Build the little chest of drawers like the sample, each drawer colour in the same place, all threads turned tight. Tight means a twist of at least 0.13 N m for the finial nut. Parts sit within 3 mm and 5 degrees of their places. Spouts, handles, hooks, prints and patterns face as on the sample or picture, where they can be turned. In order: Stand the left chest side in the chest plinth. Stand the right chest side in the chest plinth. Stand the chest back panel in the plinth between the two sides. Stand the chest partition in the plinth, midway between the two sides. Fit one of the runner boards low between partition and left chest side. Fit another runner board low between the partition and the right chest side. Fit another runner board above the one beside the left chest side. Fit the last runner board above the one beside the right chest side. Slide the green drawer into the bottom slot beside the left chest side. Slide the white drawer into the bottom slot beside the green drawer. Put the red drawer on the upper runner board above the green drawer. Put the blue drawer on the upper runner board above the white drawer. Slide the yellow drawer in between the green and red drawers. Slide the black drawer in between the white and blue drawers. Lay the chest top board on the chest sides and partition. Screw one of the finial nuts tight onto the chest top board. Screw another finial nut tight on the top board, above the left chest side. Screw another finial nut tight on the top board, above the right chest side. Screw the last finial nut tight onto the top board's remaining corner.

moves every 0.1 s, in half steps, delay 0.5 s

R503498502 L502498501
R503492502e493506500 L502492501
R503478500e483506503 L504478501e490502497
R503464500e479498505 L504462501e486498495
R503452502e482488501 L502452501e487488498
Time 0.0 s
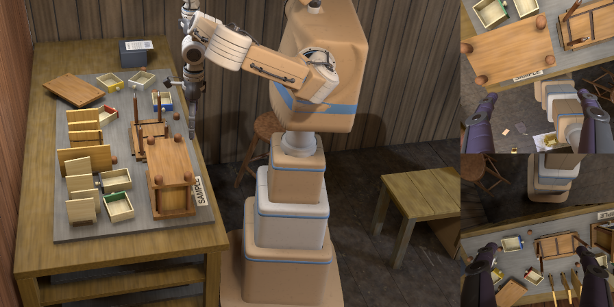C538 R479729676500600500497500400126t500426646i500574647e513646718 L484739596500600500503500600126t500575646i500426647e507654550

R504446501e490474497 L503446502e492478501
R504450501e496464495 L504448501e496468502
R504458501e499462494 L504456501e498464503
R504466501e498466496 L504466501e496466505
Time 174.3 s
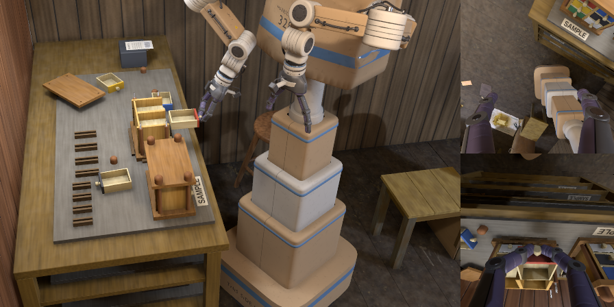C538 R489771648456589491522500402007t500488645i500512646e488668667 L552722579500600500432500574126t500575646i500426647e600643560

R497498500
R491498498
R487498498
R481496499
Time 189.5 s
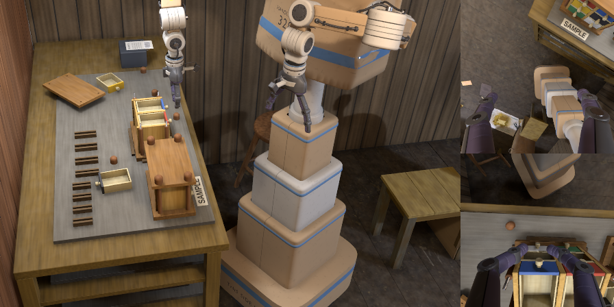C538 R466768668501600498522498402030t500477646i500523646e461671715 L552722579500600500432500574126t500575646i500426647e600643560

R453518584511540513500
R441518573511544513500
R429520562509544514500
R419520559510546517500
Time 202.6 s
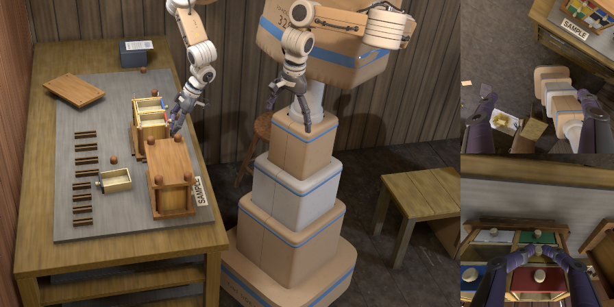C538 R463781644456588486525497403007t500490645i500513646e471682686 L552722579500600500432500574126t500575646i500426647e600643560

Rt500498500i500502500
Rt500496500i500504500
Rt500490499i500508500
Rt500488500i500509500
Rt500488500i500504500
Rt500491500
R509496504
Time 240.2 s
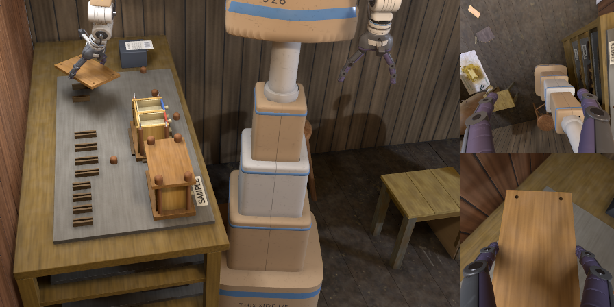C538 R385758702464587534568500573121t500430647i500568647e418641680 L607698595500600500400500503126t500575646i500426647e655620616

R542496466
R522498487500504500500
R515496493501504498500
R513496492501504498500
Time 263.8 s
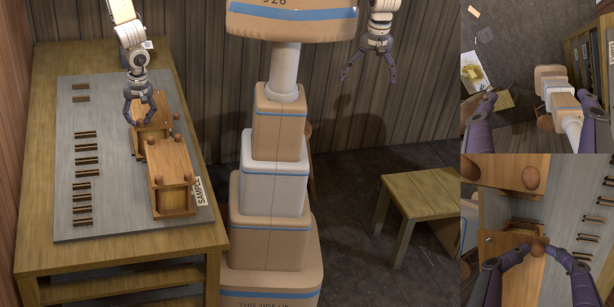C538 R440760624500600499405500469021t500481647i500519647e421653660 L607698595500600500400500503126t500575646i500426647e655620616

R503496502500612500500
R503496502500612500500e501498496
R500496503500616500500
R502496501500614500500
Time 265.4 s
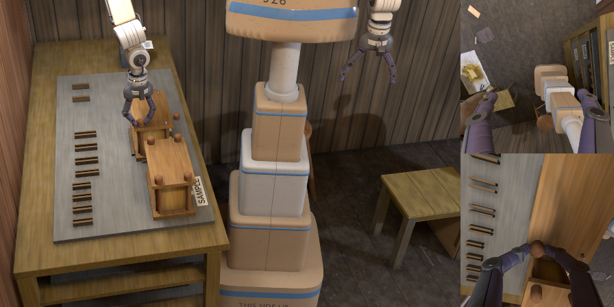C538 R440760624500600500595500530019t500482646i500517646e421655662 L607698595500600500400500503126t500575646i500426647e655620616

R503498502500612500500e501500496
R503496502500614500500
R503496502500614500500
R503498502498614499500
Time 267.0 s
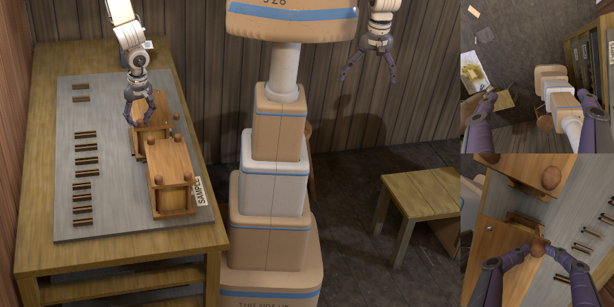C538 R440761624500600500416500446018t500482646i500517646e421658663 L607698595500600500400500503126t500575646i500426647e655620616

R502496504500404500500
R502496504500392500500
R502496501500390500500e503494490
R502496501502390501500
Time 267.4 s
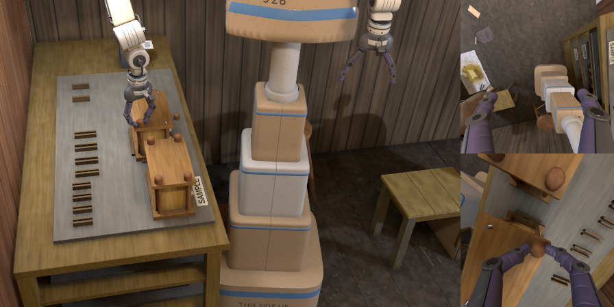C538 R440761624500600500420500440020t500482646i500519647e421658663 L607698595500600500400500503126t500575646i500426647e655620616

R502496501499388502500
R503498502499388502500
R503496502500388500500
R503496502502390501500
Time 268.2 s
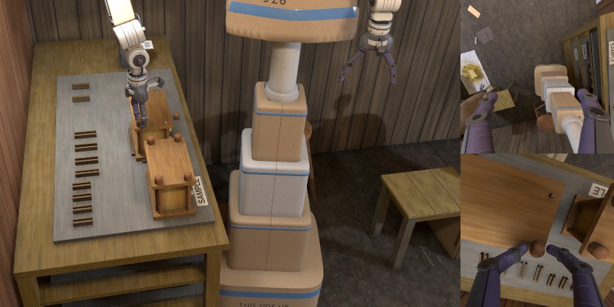C538 R440761624500600499552499415029t500477646i500522647e421657663 L607698595500600500400500503126t500575646i500426647e655620616

R503498502499388502500
R502498501500390500500
R500496503500390500500
R503496502500388500500e503494490
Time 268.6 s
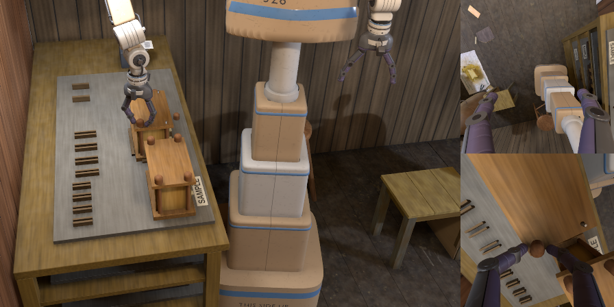C538 R440760624500600499598500481029t500477646i500522647e421656662 L607698595500600500400500503126t500575646i500426647e655620616

R503496502499388502500
R502496501499388502500
R502496504502390501500
R503496502502388501500
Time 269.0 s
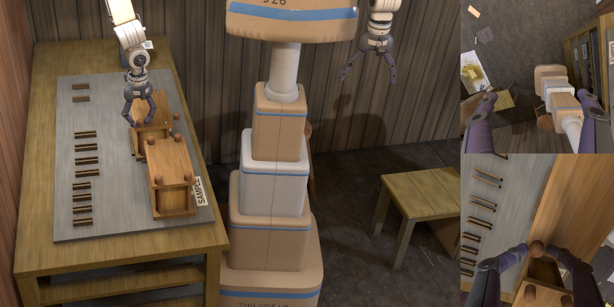C538 R440760624500600499580500560029t500477646i500522647e421656662 L607698595500600500400500503126t500575646i500426647e655620616

R502496501499390502500
R502496501499388502500
R500496503500388500500e502490491
R502498504500390500500
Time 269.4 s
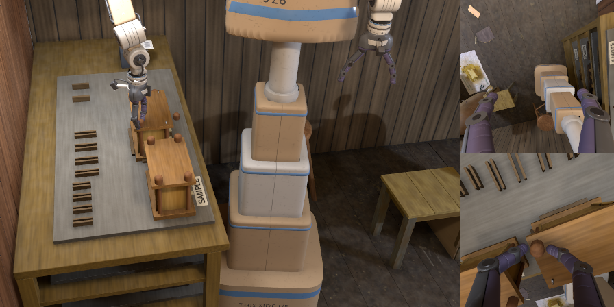C538 R440760624500600499509501600029t500477646i500522647e421655661 L607698595500600500400500503126t500575646i500426647e655620616

R502496501500390500500
R502496504500388500500
R503496502500398500500
R503498502499436502500
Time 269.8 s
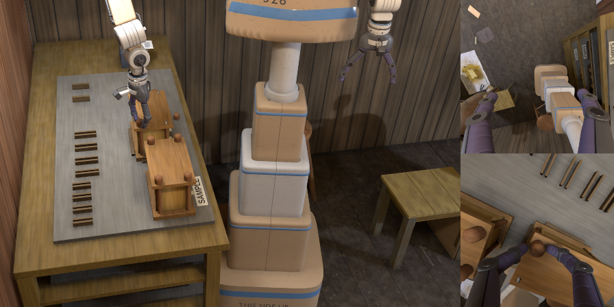C538 R440760624500600499432500573029t500477646i500522647e421654661 L607698595500600500400500503126t500575646i500426647e655620616

R502496501499478502500
R500496503500496500500
hold
hold
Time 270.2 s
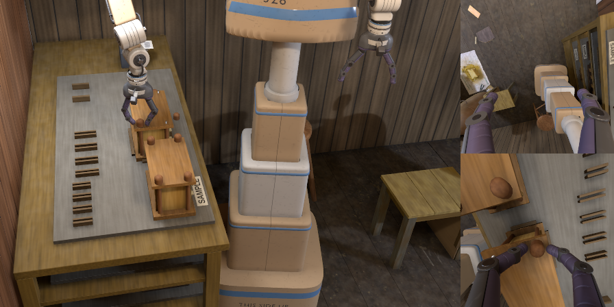C538 R440760624500600500400500499029t500477646i500522647e421653660 L607698595500600500400500503126t500575646i500426647e655620616

Rt500506500i500494500
R503496502500502500500
R503496502500504500500t500506500
R502498501500514500500t500502499i500499499
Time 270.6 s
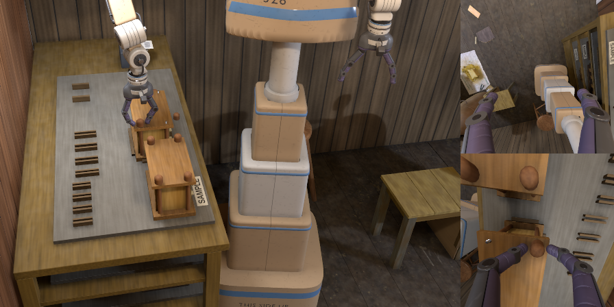C538 R440760624500600499404500470029t500477646i500522647e421653660 L607698595500600500400500503126t500575646i500426647e655620616

R502498501500552500500t500504498i500494497
R502496501500592500500t500505498i500492497
R502496504500608500500
R502496504500612500500e502500494
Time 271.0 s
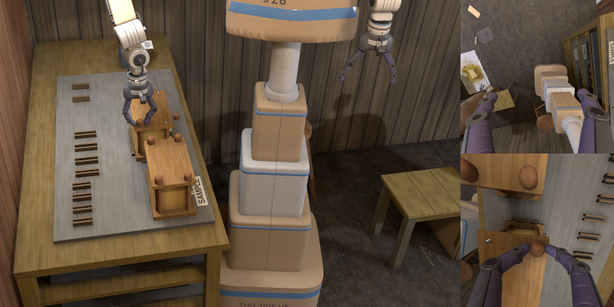C538 R440760624500600500404500472022t500481647i500519647e421653660 L607698595500600500400500503126t500575646i500426647e655620616

R503496502500614500500i500494498
R503496502500612500500
R503496502500612500500
R503496502500612500500
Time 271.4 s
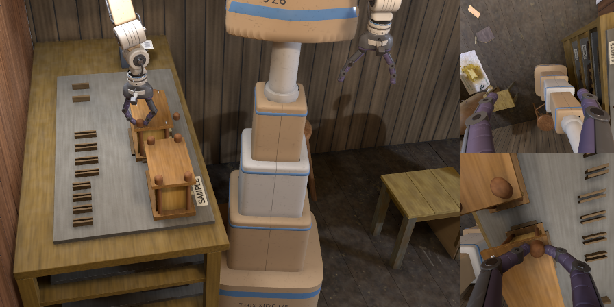C538 R440760624500600500402500519020t500481646i500518646e421654660 L607698595500600500400500503126t500575646i500426647e655620616

R503496502500612500500
R502496501499614502500
R502496501499614502500
R503496502498614499500e501496496
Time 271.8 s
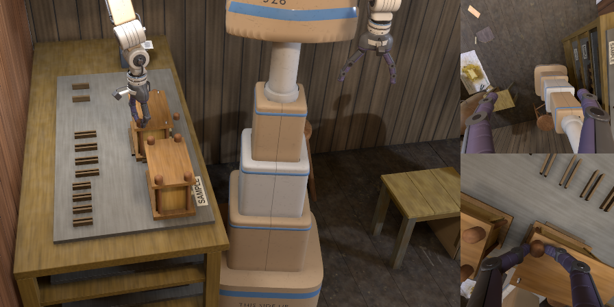C538 R440760624500600500450500586020t500482646i500518646e421654661 L607698595500600500400500503126t500575646i500426647e655620616

R503498502498612499500
R502496501500614500500
R502496501500614500500
R503498502500612500500
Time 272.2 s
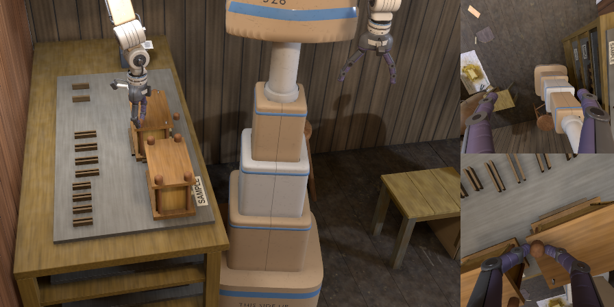C538 R440760624500600500532500595020t500482646i500518646e421655662 L607698595500600500400500503126t500575646i500426647e655620616

R503496502498614499500
R502496501498614499500
R502496501500612500500
R502496501500612500500
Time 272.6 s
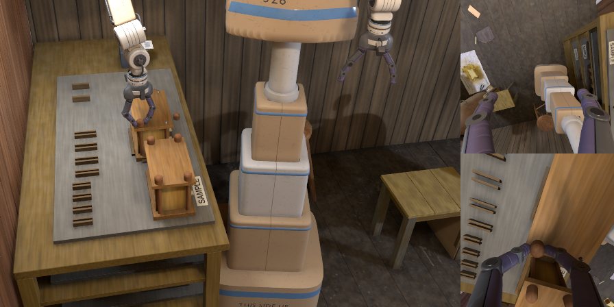C538 R440760624500600500592501539020t500482646i500518646e421655662 L607698595500600500400500503126t500575646i500426647e655620616

R502498501498614499500
R502498504498612499500e501496496
R502496504498614499500
R502496501500616500500
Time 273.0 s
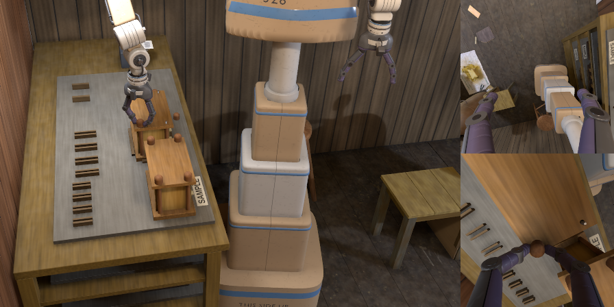C538 R440760624500600499590500457020t500482646i500518646e421656662 L607698595500600500400500503126t500575646i500426647e655620616

R502496501501616498500
R503496502498614499500
R502498504498614499500
R502498504500604500500
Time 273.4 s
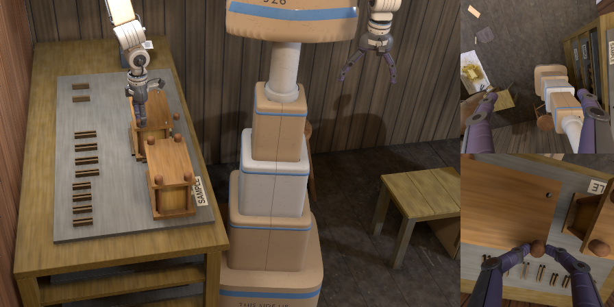C538 R440761624500600499528499404020t500482646i500518646e421657662 L607698595500600500400500503126t500575646i500426647e655620616

R502496501500564500500
R502496501500524500500
hold
hold
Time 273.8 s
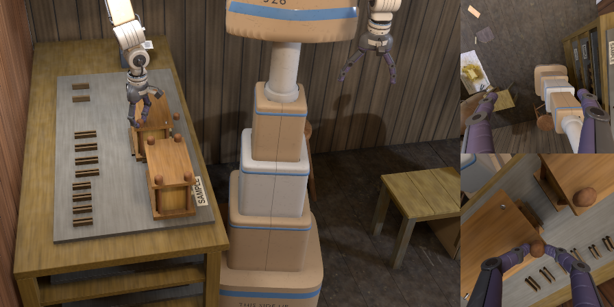C538 R440761624500600499445499417020t500482646i500518646e421657663 L607698595500600500400500503126t500575646i500426647e655620616

Rt500503499i500497499
R503496502499494502500t500501500i500499500
R503496502499482502500t500498500i500502500
R500498503500464500500t500496500i500504500
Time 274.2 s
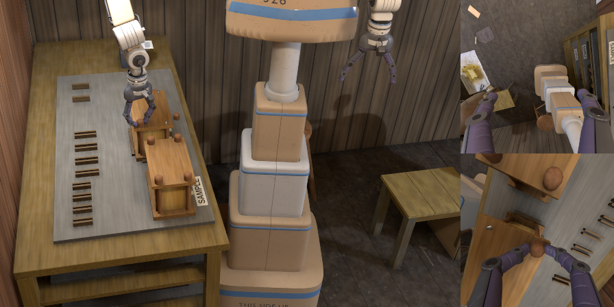C538 R440761624500600500417500444020t500482646i500518646e421658663 L607698595500600500400500503126t500575646i500426647e655620616

R500498503500432500500
R503496502500404500500i500502500
R503496502502390501500t500499500e502496491
R503496502502386501500i500501500
R503496502500386500500
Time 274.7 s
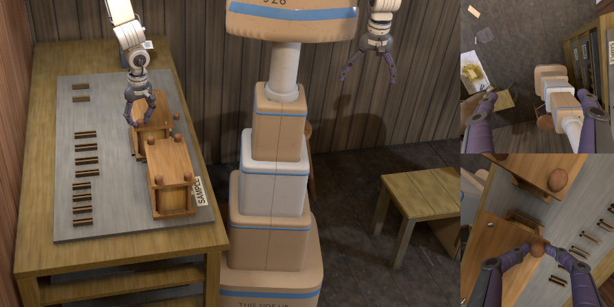C538 R440761624500600499423499436022t500480646i500519646e421658663 L607698595500600500400500503126t500575646i500426647e655620616

R502496504500386500500
R500496503499386502500e503494490
R502496501499388502500
R504496501500386500500
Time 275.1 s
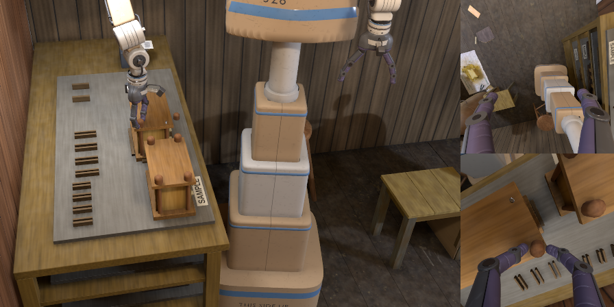C538 R440761624500600500483500401028t500477646i500522646e421657663 L607698595500600500400500503126t500575646i500426647e655620616

R503498502502386501500
R500496503502386501500
R500496503500390500500
R503496502500390500500
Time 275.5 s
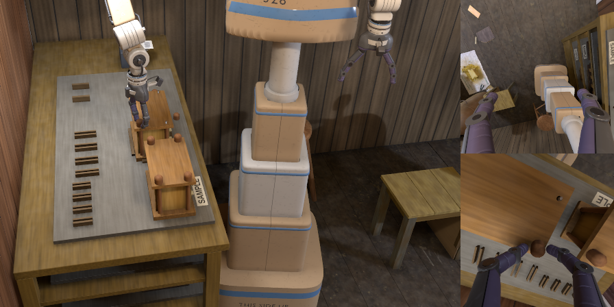C538 R440760624500600499563500422029t500477646i500522646e421656663 L607698595500600500400500503126t500575646i500426647e655620616

R503496502499388502500
R503496502499384502500e503494490
R502498501500388500500
R502496501500388500500
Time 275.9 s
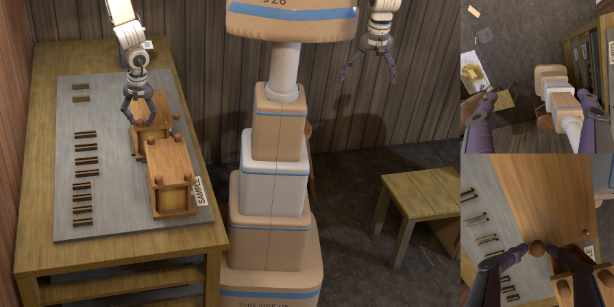C538 R440760624500600500600500497029t500477646i500522646e421656662 L607698595500600500400500503126t500575646i500426647e655620616

R502496504499388502500
R502496504499386502500
R502496501500388500500
R502496501500388500500
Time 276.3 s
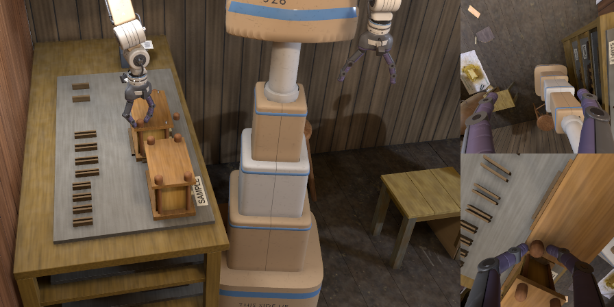C538 R440760624500600500569500573029t500477646i500522646e421655662 L607698595500600500400500503126t500575646i500426647e655620616

R503496502499388502500e503494490
R503498502499388502500
R502496501499394502500
R500496503502434501500
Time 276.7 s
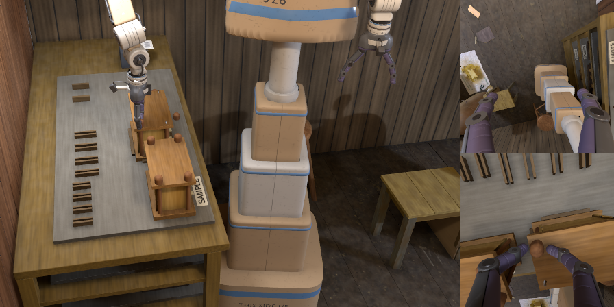C538 R440760624500600499491501600029t500477646i500522646e421655662 L607698595500600500400500503126t500575646i500426647e655620616

R502496504500478500500
R503498502500496500500
hold
hold
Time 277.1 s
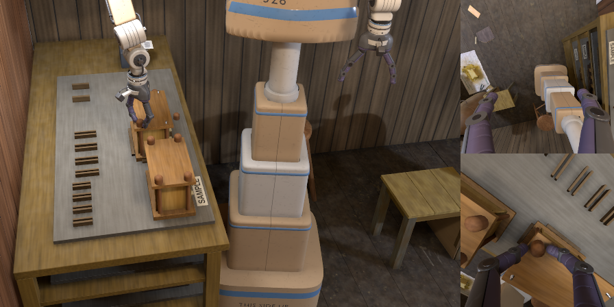C538 R440760624500600499420500560029t500477646i500522646e421654661 L607698595500600500400500503126t500575646i500426647e655620616

R500496503t500506500i500496500
R500496503500502500500
R502496501500506500500t500506500i500496500
R502496501500516500500t500500499i500496500
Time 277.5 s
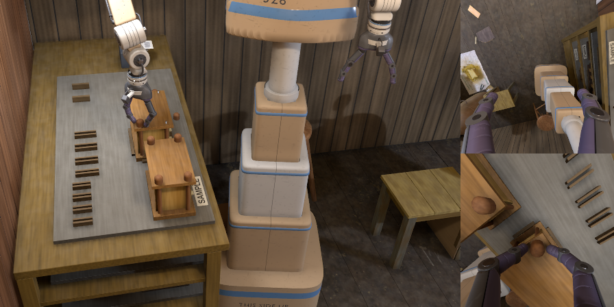C538 R440760624500600500410500543029t500477646i500522646e421654661 L607698595500600500400500503126t500575646i500426647e655620616

R500496503500554500500t500500499i500495500
R502498504500594500500t500505498i500496499
R503498502498612499500t500508498i500495498
R503496502499618502500
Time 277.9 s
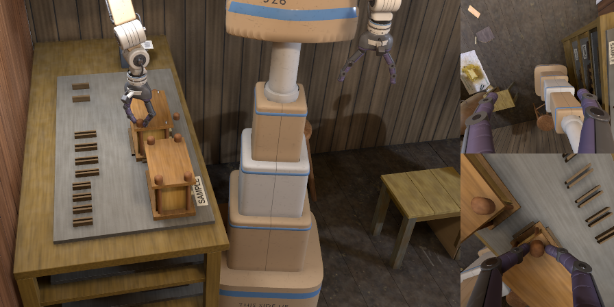C538 R440760624500600500410500544022t500481647i500520646e421654660 L607698595500600500400500503126t500575646i500426647e655620616

R503496502500616500500e502500494
R502496504500614500500i500494498
R502496504500614500500
R502498504500618500500
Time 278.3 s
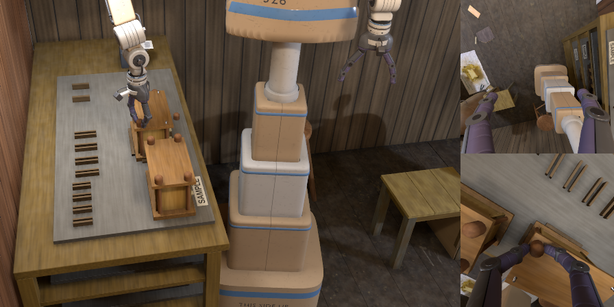C538 R440760624500600500442500581021t500481646i500518647e421654661 L607698595500600500400500503126t500575646i500426647e655620616

R503496502500616500500
R503496502500618500500
R503498502498616499500e502500494
R503496502498618499500
